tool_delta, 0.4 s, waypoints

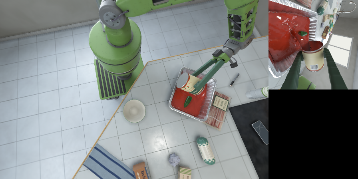R 356 626 185, -65 42 -63, 0 -83 -55, 100. Camera 769, 0 97 23, 100 0 0

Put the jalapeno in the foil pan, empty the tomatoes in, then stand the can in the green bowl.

R517507493486495476488
